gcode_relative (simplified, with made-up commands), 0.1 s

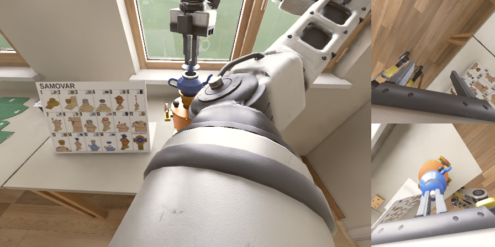R 187 -495 363, 0 1 -100, -97 25 0, 13. L 524 47 306, 0 0 -100, 62 -78 0, 90. Base. Head -72 45. Camera 66 -77 523, 22 -67 -71, -95 -32 0

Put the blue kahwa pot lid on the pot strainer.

T1 G91 G1 X0.4 Y0.1 Z-1.6 A-0.2 B-0.1 C0.0 S0.0
